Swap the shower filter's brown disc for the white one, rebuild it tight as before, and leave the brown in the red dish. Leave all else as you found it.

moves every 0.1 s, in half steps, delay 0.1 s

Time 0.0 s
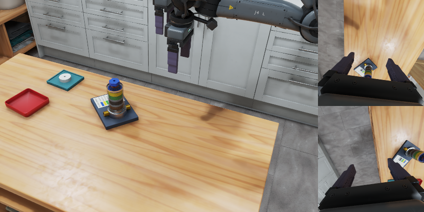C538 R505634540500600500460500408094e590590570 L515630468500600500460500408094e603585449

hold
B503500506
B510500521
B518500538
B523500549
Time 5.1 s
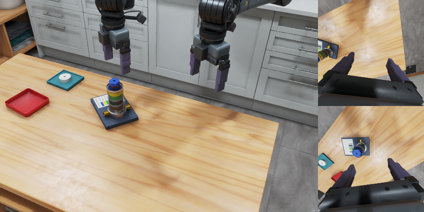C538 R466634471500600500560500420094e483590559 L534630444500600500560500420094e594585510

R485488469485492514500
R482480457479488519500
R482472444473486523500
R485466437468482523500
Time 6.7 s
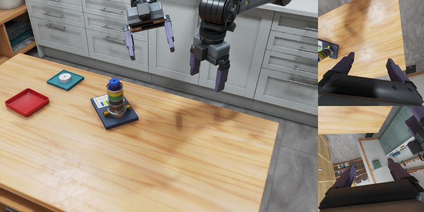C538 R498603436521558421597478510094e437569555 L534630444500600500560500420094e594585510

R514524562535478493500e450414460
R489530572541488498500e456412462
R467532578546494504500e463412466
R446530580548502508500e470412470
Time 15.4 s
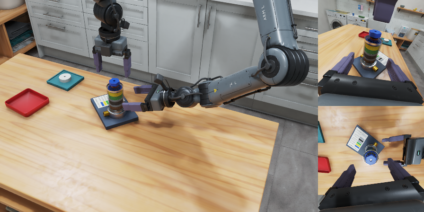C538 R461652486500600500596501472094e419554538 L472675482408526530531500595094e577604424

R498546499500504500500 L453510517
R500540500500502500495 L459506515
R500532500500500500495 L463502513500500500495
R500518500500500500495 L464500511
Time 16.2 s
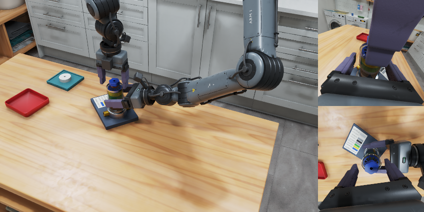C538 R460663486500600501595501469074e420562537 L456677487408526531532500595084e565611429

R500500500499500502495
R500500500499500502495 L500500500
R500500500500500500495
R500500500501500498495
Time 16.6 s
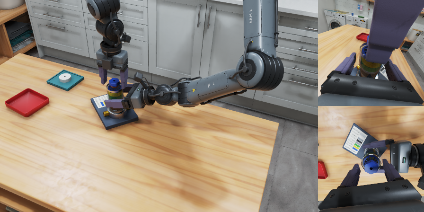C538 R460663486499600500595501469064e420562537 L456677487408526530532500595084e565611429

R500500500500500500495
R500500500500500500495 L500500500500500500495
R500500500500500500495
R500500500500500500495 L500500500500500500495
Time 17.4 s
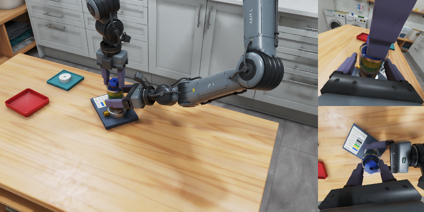C538 R460663486499600500595501469044e420562537 L456677487408526530532500595079e565611429

R500500500500500500495 L500500500500500500495
R500500500500500500495
R500500500500500500495 L500500500500500500495
hold
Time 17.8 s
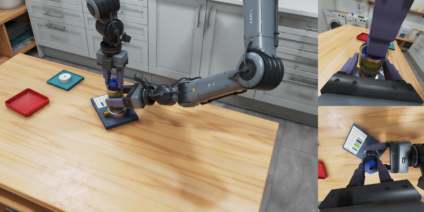C538 R461663486499600500595501469038e420562537 L456677487408526530532500595065e565611429

L500500500500500500495
R499500502500500500495
L500500500500500500495
R497500500500500500504
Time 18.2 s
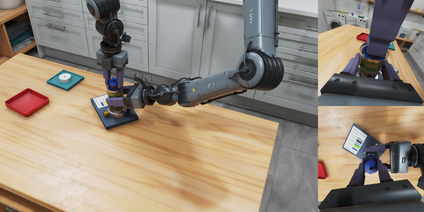C538 R461663486499600500595501469037e420562537 L456677487408526530531500595061e565611429

L500500500500500500495
R498500499500492500500
R500500500500450500500e501484496 L500500500500500500504
R500500500500406500500e504470488
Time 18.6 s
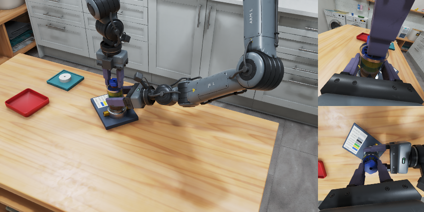C538 R461663486499600500597501476037e420562537 L456677487408526530531500595061e565611429

R500500500500384500500
R499500502500382500500e507464483
R497500500500382500500
R497500500502380501500e514460481
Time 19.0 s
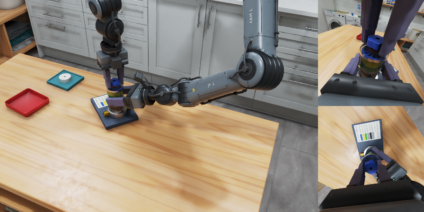C538 R461663486500600500582501557037e421555534 L456677487408526530531500595061e565611429

R497500500502382501500
R497500500502382501500e519460477
R498500499502382501500
R498500499502382501500e521460478
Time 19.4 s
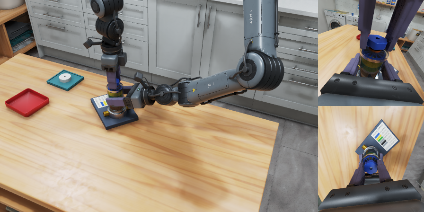C538 R461663486500600500506500600037e424546530 L456677487408526530531500595061e565611429

R498500499502380501500
R498500499502380501500
R498500499502382501500e519478484
R498500499502382501500e508494493
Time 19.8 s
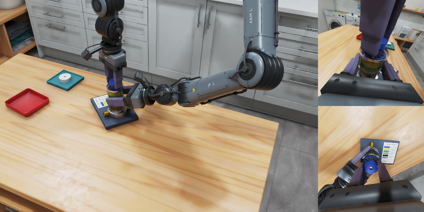C538 R461663486500600500425500566037e429539526 L456677487408526530531500595061e565611429

R498500499502382501500e508498493
R498500499502382501500e506496495
R498500499502382501500e501504498
R500500497500380500500e496508502
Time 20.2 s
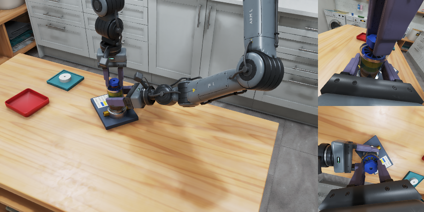C538 R461663486500600500401500484037e430537525 L456677487408526530531500595061e565611429

R500500497500380500500e506496495
R500500497500382500500e506494495
R501500498500382500500e495506504
R501500498500382500500e500502500
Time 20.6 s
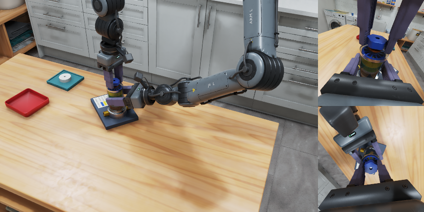C538 R461663486500600500452500413037e430537525 L456677487408526530531500595061e565611429

R501500498500380500500e505494496
R501500498500388500500
R500500500500432500500
R500500500500476500500
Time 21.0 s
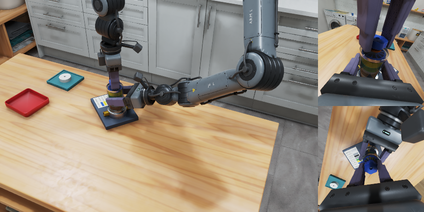C538 R461663486500600500532500405037e431536524 L456677487408526530531500595061e565611428

hold
hold
R500500500500500500510
R500500500500500500509
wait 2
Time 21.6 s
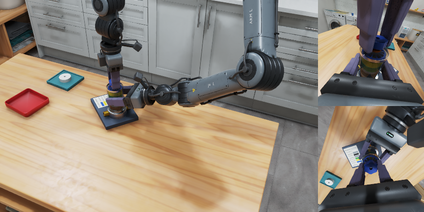C538 R461663486500600500536500407037e432535524 L456677487408526530531500595061e565611429

R500500500500508500500
R501500498500550500500e479528515
R501500498500594500500e452566539
R499502502500614500500e454576543
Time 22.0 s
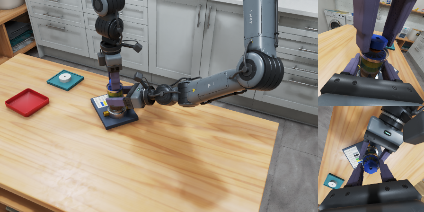C538 R461663486500600500521500402046e430537525 L456677487408526530531500595061e565611429

R499502502500618500500
R500500500500618500500
R500500500499618502500
R500502500499618502500
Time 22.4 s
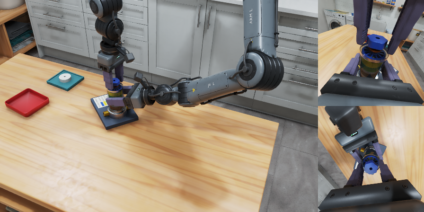C538 R461663486500600500437500422046e423551533 L456677487408526530531500595061e565611429

R500500500500618500500
R500500500500618500500
R500500500500618500500e498520506
R500500500499618502500
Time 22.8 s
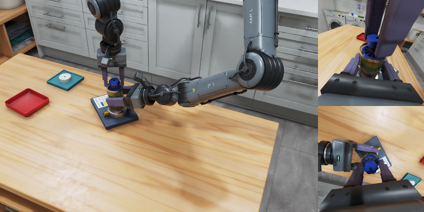C538 R461663486500600500400500500046e420559536 L456677487408526530531500595061e565611429

R500500500499618502500
R502500501500618500500e498520509
R500500500500620500500e500506503
R498500499500618500500e499506504
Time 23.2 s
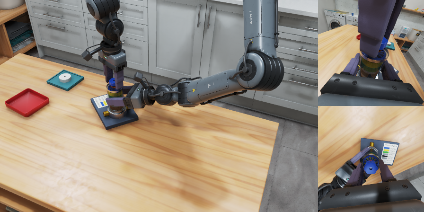C538 R461663486500600500438500579046e420564538 L456677487408526530531500595061e565611428

R500502500500618500500e500500500
R500500500499618502500e500494497
R501500498499618502500e500494497
R502500501500618500500e501500498
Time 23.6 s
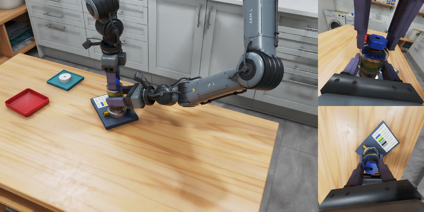C538 R460663486499600500523500597046e420564538 L456677487408526530531500595061e565611429

R500500500500618500500e501498498
R500500500500618500500e499506504
R500500500500620500500e500500500
R500500500500618500500e499502502
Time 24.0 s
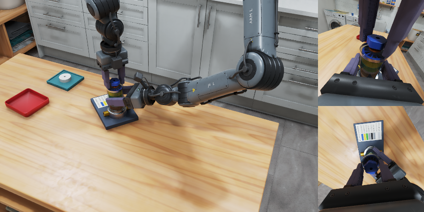C538 R461663486499600500590500543046e420564538 L456677487408526530531500595061e565611429

R500500500499610502500
R500500500500568500500
R500500500500524500500
R500500500500504500500
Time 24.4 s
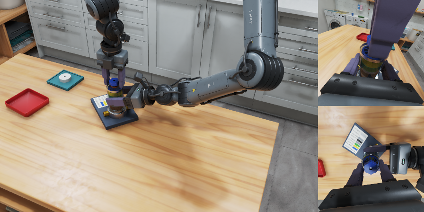C538 R461663486500600500596501471046e420566539 L456677487408526530531500595061e565611429

hold
R500500500500500500495
hold
R500500500500500500495
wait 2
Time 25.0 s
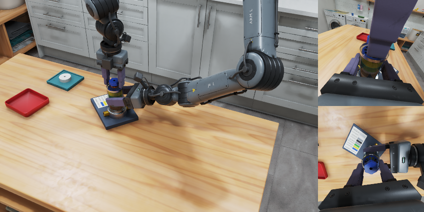C538 R461663486499600500595501469046e420567539 L456677487408526530531500595061e565611429

R500500500500500500495
hold
hold
hold
hold
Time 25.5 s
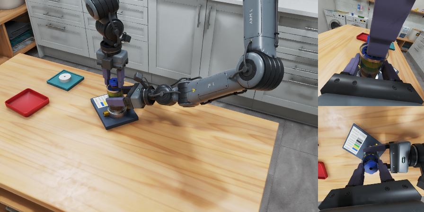C538 R461663486499600500595501469040e420567539 L456677487408526530531500595061e565611429

R500500500500498500495
hold
R500500500500492500495
R500500500500452500504e499480494
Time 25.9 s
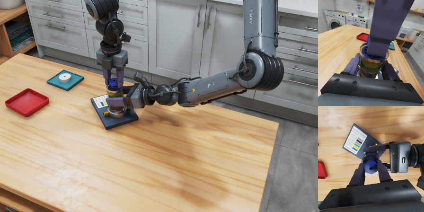C538 R461663486499600500595501469037e420567539 L456677487408526530531500595061e565611429

R500500500500406500500
R500500500500386500500
R500500500500382500500e503464485
R500500500501382498500
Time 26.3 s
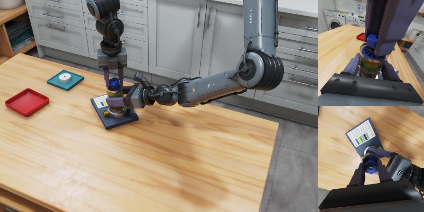C538 R461663486499600500596501527037e420562537 L456677487408526530531500595061e565611429

R500500500501382498500
R500500500500380500500e509462484
R498500499502380501500 Le496498499
R498500499502382501500
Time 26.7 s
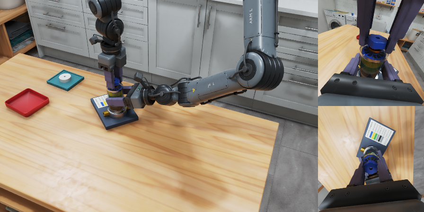C538 R461663486500600500538500592037e422554534 L456677487408526530532500595061e565611429

R498500499500382500500e513462482
R498500499500382500500
R498500499502382501500
R498500499502382501500e526458475
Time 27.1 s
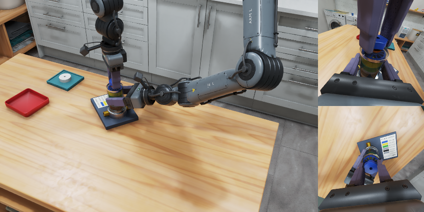C538 R461663486500600500452500588037e425546530 L456677487408526530531500595060e564611428

R498500499502382501500
R498500499502382501500
R498500499500382500500e513486489
R500500497500380500500e501500498
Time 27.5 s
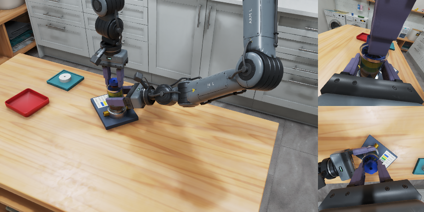C538 R461663486500600500402500517037e430537525 L456677487408526530531500595060e564611428

R500500497500380500500e500504500
R500500497500382500500e500500500
R500500497500382500500e501502498
R501500498500382500500e500500500
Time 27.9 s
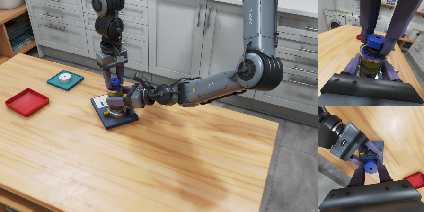C538 R461663486500600500426500433037e430537525 L456677487408526530531500595060e565611428

R501500498500382500500e500500500
R501500498500380500500e501498498
R501500498500390500500
R500500500500432500500
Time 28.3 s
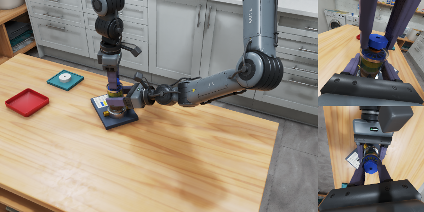C538 R461663486500600500506500400037e430537525 L456677487408526530532500595060e564611428

R500500500500476500500
hold
hold
R500500500500500500510
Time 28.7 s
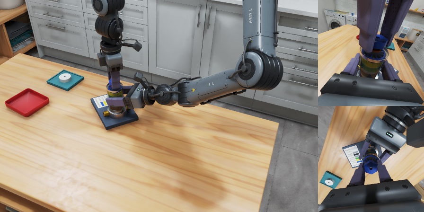C538 R461663486500600500536500407037e432535524 L456677487408526530532500595060e564611428

R500500500500500500509
hold
hold
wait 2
R500500500500508500500
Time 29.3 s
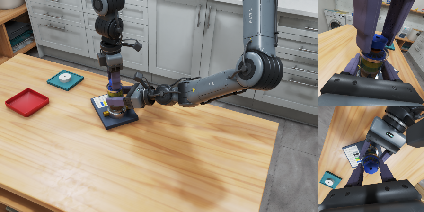C538 R461663486500600500536500407046e432535524 L456677487408526530531500595060e564611428

R501500498500550500500e478528516
R501500498500594500500e457564535
R499500502500614500500e454572543
R499500502500618500500
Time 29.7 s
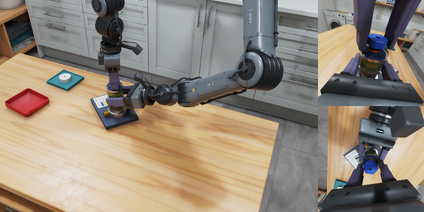C538 R461663486500600500500500400046e427542528 L456677487408526530531500595060e564611428

R500500500500618500500
R501500498499618502500
R500500500499618502500
R500500500500618500500
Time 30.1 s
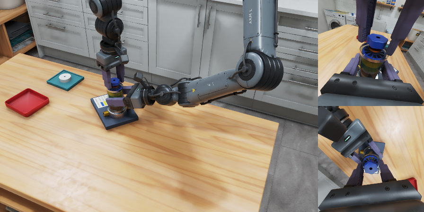C538 R461662486500600500421500438046e422552534 L456677487408526530531500595060e564611428

R498502499500618500500
R500502500500618500500e497520508
R500500500500618500500
R500500500500618500500
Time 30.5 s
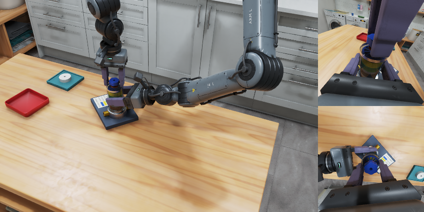C538 R461663486500600500403500523046e420559537 L456677487408526530531500595060e564611428

R502500501500618500500e498530513
R500500500499618502500e502508501
R498500499499618502500e501498498
R500500500500618500500e501500498
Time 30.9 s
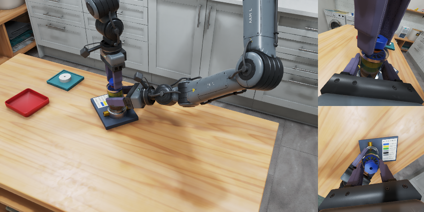C538 R461663486500600500457500590046e420564539 L456677487408526530532500595060e564611428

R500500500500618500500e500500500
R500500500500618500500e500500500
R500500500500618500500e500500500
R500500500500618500500e501492496
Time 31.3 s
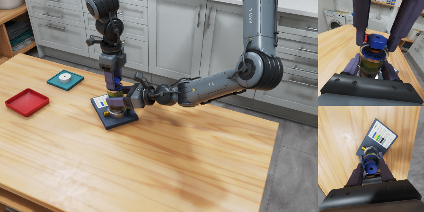C538 R461663486499600500544500590046e420564539 L456677487408526530532500595060e564611428

R500500500500618500500e500500500
R500500500500618500500e500500500
R500500500500620500500e500500500
R500500500499610502500
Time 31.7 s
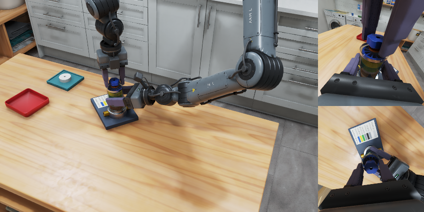C538 R461663486500600500598500522046e420564538 L456677487408526530531500595060e564611428

R500500500500568500500
R500500500500524500500
hold
hold
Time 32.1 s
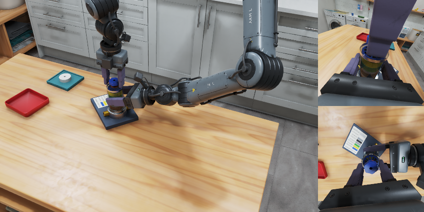C538 R460663486499600500595501469046e420566539 L456677487408526530531500595060e564611428

R502500501500500500495
hold
R500500500500500500495
hold
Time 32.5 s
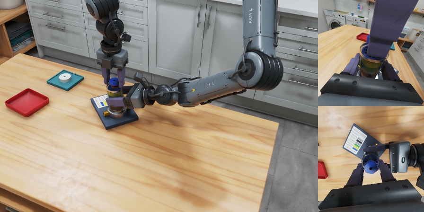C538 R461662486499600500595501469045e420566539 L456677487408526530531500595060e564611428

R500500500500500500495
hold
hold
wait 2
R500500500500500500495
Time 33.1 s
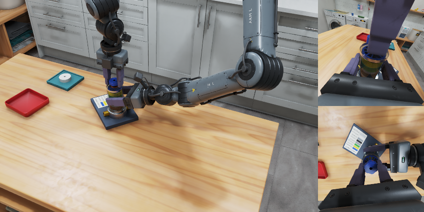C538 R461663486499600500595501469037e420566539 L456677487408526530531500595060e564611428

hold
R500500500500500500495
R500500500500492500504
R500500500500450500500e499482494
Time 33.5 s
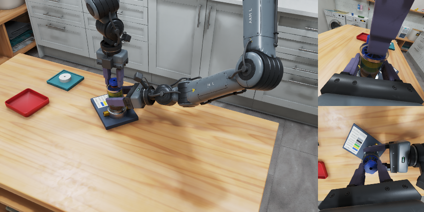C538 R461663486499600500595501469036e420566539 L456677487408526530531500595060e564611428

R500500500501404498500
R500500500501386498500
R500500500500382500500e505462484
R500500500500382500500
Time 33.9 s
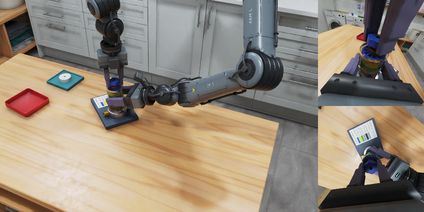C538 R461662486499600500593500538036e420561537 L456677487408526530531500595060e564611428

R500500500500382500500
R500500500500382500500
R500500500503380500500e513462479 Le500498500
R498500499503380500500
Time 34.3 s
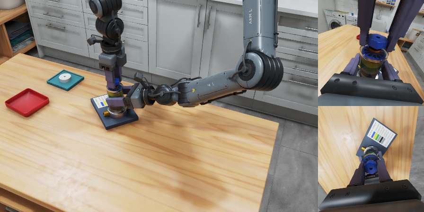C538 R461662486500600500528500596036e421554534 L456677487408526530531500595060e565611428

R498500499500382500500e518460479
R498500499500382500500
R498500499500382500500
R498500499500382500500e525462476
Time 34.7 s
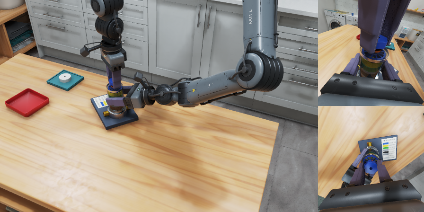C538 R461662486500600500442500581036e425545530 L456677487408526530531500595060e565611428

R498500499502382501500
R498500499502382501500e520474483
R498500499500382500500e512488491
R498500499500382500500e501498498
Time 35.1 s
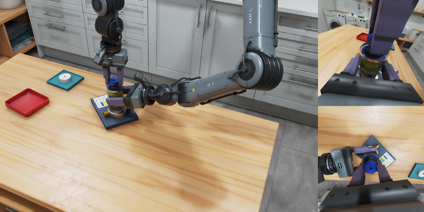C538 R461662486500600500400500505036e430538526 L456677487408526530531500595060e564611428

R500500497500382500500e501502498
R500500497500382500500e501500498
R500500497500382500500e500500500
R501500498500380500500e500502500
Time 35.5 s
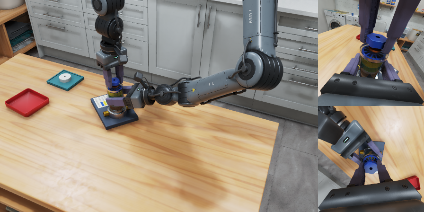C538 R461662486500600500433500426036e430537525 L456677487408526530531500595060e564611428

R501500498500380500500e500502500
R501500498500382500500e501500498
R500500500500390500500
R500500500502432501500
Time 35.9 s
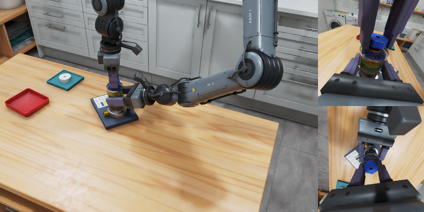C538 R461662486500600500516500401036e430537525 L456677487408526530532500595060e564611428

R500500500502476501500
hold
hold
R500500500500500500510
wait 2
